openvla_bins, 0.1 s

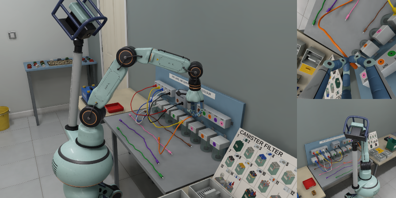R 245 86 1364, 5 92 39, 82 -26 51, 0, tips 0 -1 146, 10 8 145, -6 3 142. Base. Camera 871, 0 -93 -37

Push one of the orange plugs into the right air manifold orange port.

134 133 145 128 118 123 102 128 128 128 128 128 128 128 128 128 128 128 128
